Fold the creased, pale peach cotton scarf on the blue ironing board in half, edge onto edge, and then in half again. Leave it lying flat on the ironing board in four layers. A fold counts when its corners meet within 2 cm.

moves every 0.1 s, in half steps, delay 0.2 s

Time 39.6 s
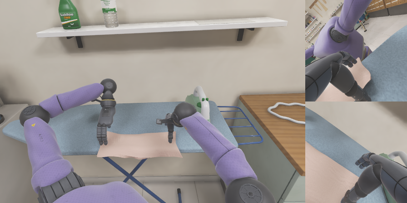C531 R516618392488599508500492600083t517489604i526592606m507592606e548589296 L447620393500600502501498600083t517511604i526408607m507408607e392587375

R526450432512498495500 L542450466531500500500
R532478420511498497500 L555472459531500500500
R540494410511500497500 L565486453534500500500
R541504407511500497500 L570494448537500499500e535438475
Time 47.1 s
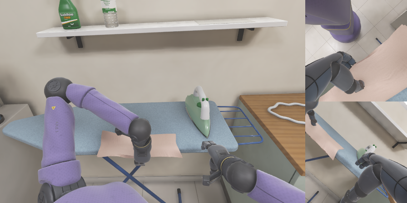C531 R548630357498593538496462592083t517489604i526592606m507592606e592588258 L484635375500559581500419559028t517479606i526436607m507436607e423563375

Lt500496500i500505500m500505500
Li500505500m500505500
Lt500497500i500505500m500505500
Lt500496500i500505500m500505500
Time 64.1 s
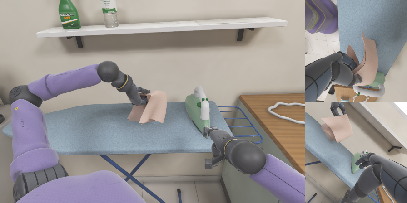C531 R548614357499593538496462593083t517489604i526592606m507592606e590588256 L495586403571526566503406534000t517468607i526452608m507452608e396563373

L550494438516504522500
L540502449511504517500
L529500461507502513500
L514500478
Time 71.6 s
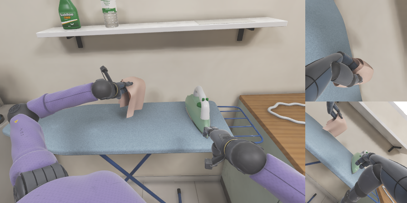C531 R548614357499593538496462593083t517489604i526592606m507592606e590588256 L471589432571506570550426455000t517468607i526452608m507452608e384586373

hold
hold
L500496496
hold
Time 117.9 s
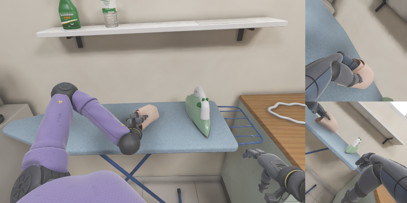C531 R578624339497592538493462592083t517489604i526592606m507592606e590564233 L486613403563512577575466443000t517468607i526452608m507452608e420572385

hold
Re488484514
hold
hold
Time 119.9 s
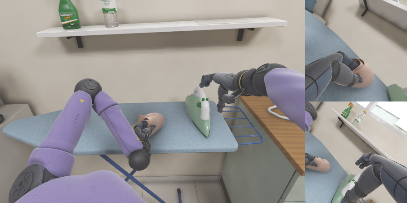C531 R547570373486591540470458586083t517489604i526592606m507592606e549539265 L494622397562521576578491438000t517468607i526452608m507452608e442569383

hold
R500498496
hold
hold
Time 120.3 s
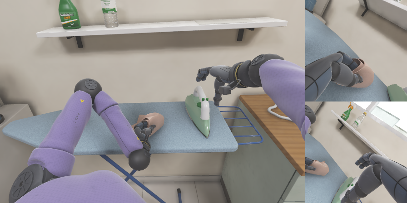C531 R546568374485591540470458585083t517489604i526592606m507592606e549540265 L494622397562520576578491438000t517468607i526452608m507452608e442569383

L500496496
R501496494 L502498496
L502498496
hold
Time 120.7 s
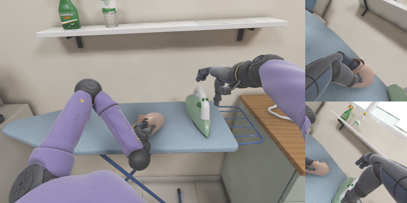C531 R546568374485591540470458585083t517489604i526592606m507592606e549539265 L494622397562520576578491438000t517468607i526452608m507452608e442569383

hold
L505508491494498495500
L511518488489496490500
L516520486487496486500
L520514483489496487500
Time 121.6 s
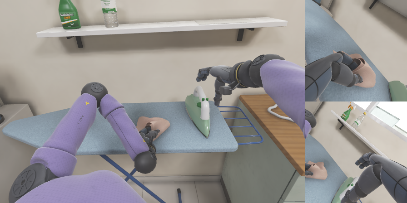C531 R546567374485591540470458585083t517489604i526592606m507592606e549539265 L499627393562522575578475443000t517468607i526452608m507452608e448573384

L508498493
hold
hold
L499498497
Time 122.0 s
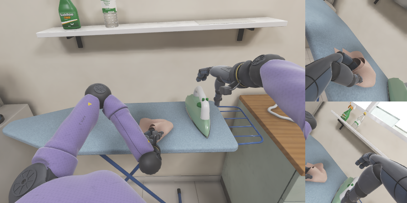C531 R546567374485591540470458585083t517489604i526592606m507592606e549539265 L502627391562522576578470445000t517468607i526452608m507452608e450574383

L499498497498500499500
L499498497492498489500
L499498497486496479500
L498498499484494474500
L499498497484494474500
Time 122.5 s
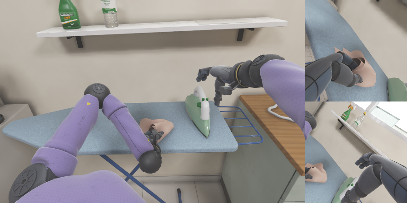C531 R546567374485591540470458585083t517489604i526592606m507592606e549539265 L502627391562521575575459449000t517468607i526453608m507452608e448574384

L499498497484494474500e483498502
L499498497483494476500
L499498497482494475500
L501496498484494474500
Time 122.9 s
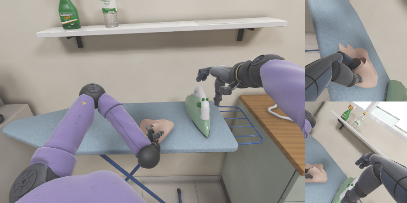C531 R546568374485591540470458585083t517489604i526592606m507592606e549539265 L502627391562519576569442458000t517468607i526453608m507452608e443574385

L499498497488496480500
L499498497489498486500
hold
hold
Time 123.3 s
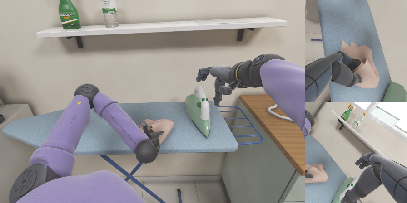C531 R546567374485591540470458585083t517489604i526592606m507592606e549539265 L502627391563517576560427467000t517468607i526453608m507452608e438575386

hold
L492462503500500496500
L485428508500498491500
L483412507500494487500e452474493
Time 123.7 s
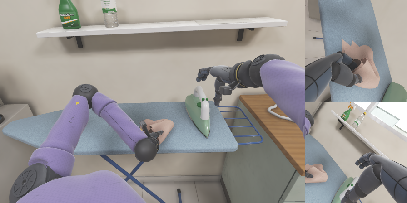C531 R546568374485591540470458585083t517489604i526592606m507592606e549540265 L502625392563517576559426467000t517468607i526453608m507452608e436574386

L485416503498490483500e458480494
L489420499493486478500e473480491
L494420495489482474500e480476490
L495424493488480471500e493478487
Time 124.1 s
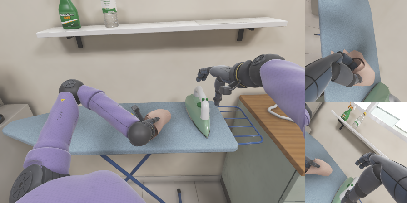C531 R546567374485591540470458585083t517489604i526592606m507592606e549539265 L499605393558511581550417475000t517468607i526453608m507453608e427568384

L496428491490478472500e497468485
L497438492491476473500e505464482
L501448489493474474500e513466484
L501454489493474474500
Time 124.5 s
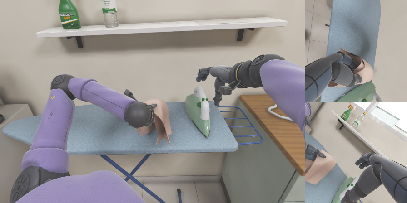C531 R546567374485591540470458585083t517489604i526592606m507592606e549539265 L498593393547507588537408488000t517468607i526453608m507452608e425561381

L501456489494474477500e514472487
L498456490494472477500e512466481
L498454490495472475500e512470481
L500454491493474474500
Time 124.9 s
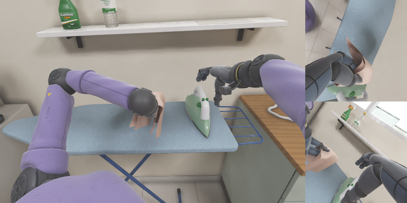C531 R546567374485591540470458585083t517489604i526592606m507592606e549539265 L497583391530505595521402498000t517468607i526453608m507452608e427555377

L500456491492476476500
L500462491494480481500
L499472493497484487500e508482488
L500484496499492493500
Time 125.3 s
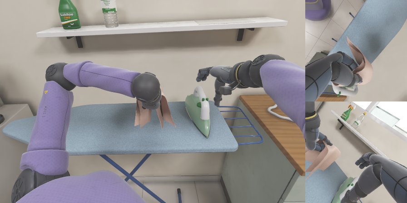C531 R546567374485591540470458585083t517489604i526592606m507592606e549539265 L497575390513506599504400506000t516468607i526453608m507452608e429550374

hold
hold
hold
hold
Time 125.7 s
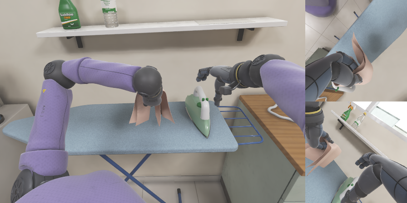C531 R546568374485591540470458585083t517489604i526592606m507592606e549539265 L497573390510507599501400506000t516468607i526453608m507452608e429549373

hold
hold
R497500496501500503500
R490504497498500508500
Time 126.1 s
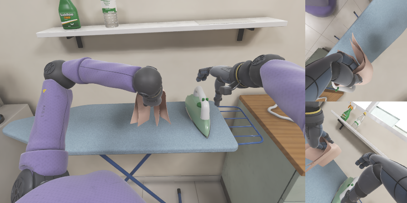C531 R546567374485591540470457585083t517489604i526592606m507592606e549539265 L497573390510506599501400506000t516468607i526453608m507452608e429549373

R484510496496500516500
R475514496494498524500
R469516495492498532500
R460520495490498537500e511518513
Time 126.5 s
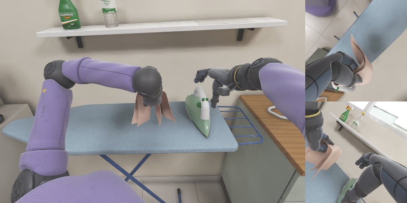C531 R542570374475589538474457586083t517489604i526592606m507592606e551540265 L497573390510506599501400506000t516468607i526453608m507452608e429549373

R454520492486500545500e508516515
R450520492482500552500
R448518491481500558500
R447516489479500563500e526530516
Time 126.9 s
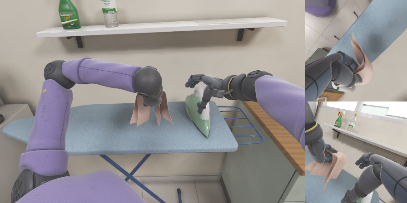C531 R532574373447580529488459590083t517489604i526592606m507592606e554543267 L497573390510506599501400506000t516468607i526453608m507452608e429549373

R448510487476500569500e522530514
R447506486471500573500e521532515
R451504486468500576500e526536516
R455500486466500579500e526538516
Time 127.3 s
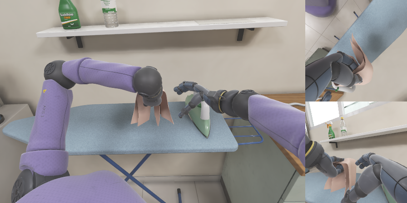C531 R518576371411542516507478597083t517489604i526592606m507592606e559549269 L497573390510506599501400506000t516468607i526453608m507452608e429549373

R464496486462500582500e527540514
R470496489456500585500e526540511 L499498497
R476494490455500587500e524540510
R484498492453498586500e524544510
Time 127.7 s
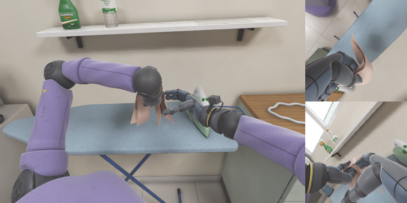C531 R510575369402486512510514598083t517489604i526592606m507592606e564556271 L497573390510506599501400506000t516468607i526453608m507452608e429549373

R492502494451498585500e524546510
R497508494449498586500e525546508
R501514494447496585500e520546508
R503522495447496585500e519546507
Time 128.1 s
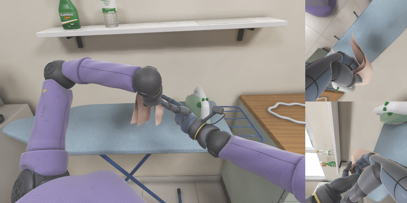C531 R509575368428436526488549586083t517489604i526592606m507592606e570565273 L497573390510506599501400506000t516468607i526453608m507452608e429548373

R504526493447496581500e521546502
R505532491446494578500e520546501
R501536489447494576500
R496542487449494573500
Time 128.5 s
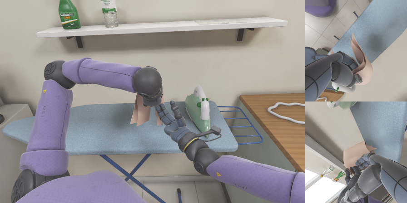C531 R512580368467421551455561566083t517489604i526592606m507592606e574574273 L497573390510506599501400506000t516468607i526453608m507452608e429549373

R495546484451494569500
R492544480452494563500
R488544476454492559500
R484542474457492557500
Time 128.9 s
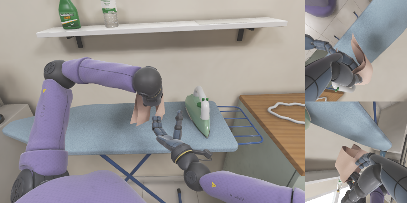C531 R511590366502437577423549542083t517489604i526592606m507592606e577583273 L497573390510506599501400506000t516468607i526453608m507452608e429549373

R482538473460494551500
R481534472463494546500
R481532472465494541500e509532496
R482528473469494534500e507532495
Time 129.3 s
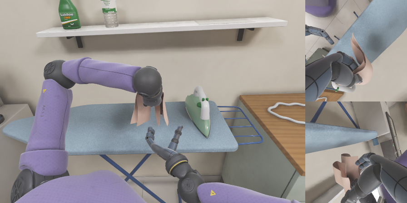C531 R508601361518471594406522525083t517489604i526592606m507592606e579590272 L497573390510506599501400506000t516468607i526453608m507452608e429549373

R482522473474496529500
R483516476478496525500
R486514479483496520500
R492510485487498516500
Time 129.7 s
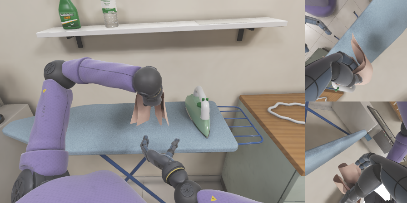C531 R504607356519491598402507520083t517489604i526592606m507592606e580595271 L497573390510506599501400506000t516468607i526453608m507452608e429549373

R495504488491498509500
R497500494495498504500
R497498496499500502500
hold
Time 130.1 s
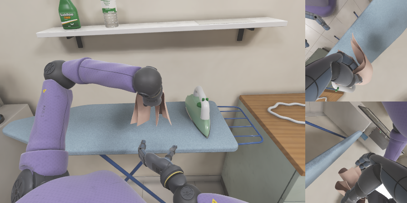C531 R503609354518500598402500518083t517489604i526592606m507592606e581596270 L497573390510506599501400506000t516468607i526453608m507452608e429549373

hold
hold
hold
hold
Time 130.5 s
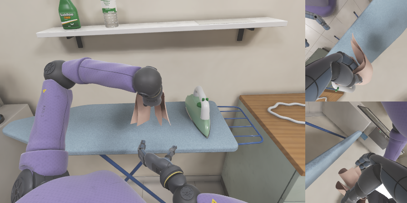C531 R503609354518500598402500518083t517489604i526592606m507592606e581596271 L497573390510506599501400506000t516468607i526453608m507452608e429549373

hold
R499498497
hold
hold
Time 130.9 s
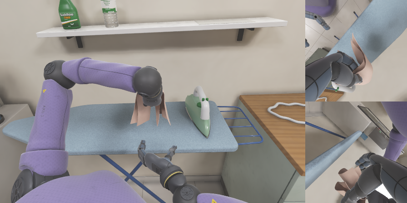C531 R503609354518500598402500518083t517489604i526592606m507592606e581596271 L497573390510506599501400506000t516468607i526453608m507452608e429549373

hold
hold
hold
hold
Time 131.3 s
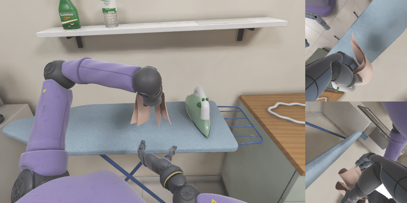C531 R503609354518500598402500518083t517489604i526592606m507592606e581596271 L497573390510506599501400506000t516468607i526453608m507452608e429549373

hold
hold
hold
hold
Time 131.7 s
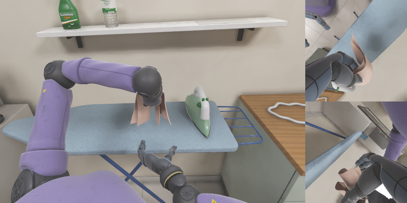C531 R503609354518500598402500518083t517489604i526592606m507592606e581596271 L497573390510506599501400506000t516468607i526453608m507452608e429549373

hold
Rt500496499i500503499m500503499
Rt500490495i500510495m500510495
Rt499485491i500517489m500516490
Rt499485489i500517488m500517488
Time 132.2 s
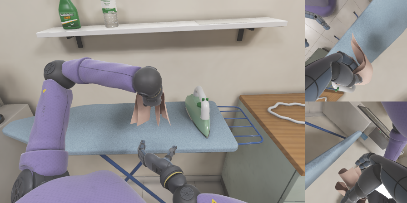C531 R503609354518500598402500518083t517485603i526596605m507596605e581596271 L497573390510506599501400506000t516468607i526453608m507452608e429549373

Rt498489490i500512490m500512490
hold
hold
Rt502499499
